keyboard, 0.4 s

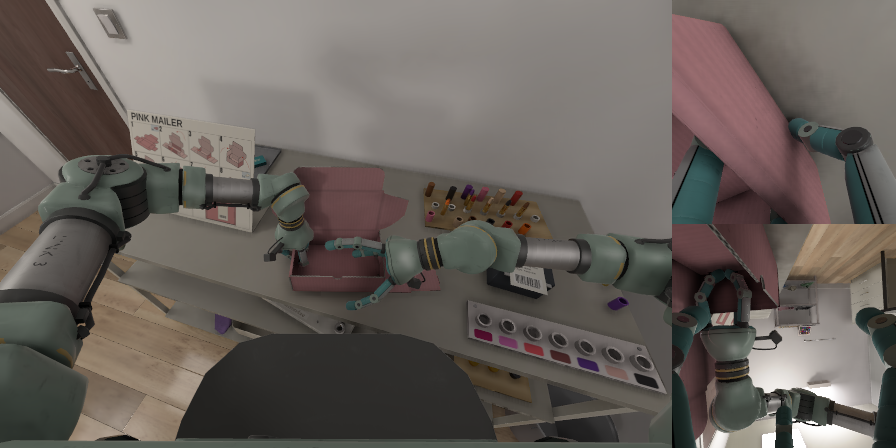R 26 466 283, -89 44 9, -33 -50 -80, 136, tips 0 -77 147, 65 38 147, -65 38 147. L -104 600 398, 0 100 0, -100 0 2, 8, tips 0 13 146, 11 -7 143, -7 -7 145. Base. Head 0 49. Camera 616, 0 75 66, 100 0 0

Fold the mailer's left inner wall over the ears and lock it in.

R> a89 f5 s16 i1 q1 x52 thumb 0 11 0 index -7 -4 -1 middle 7 -4 -1 L> x8
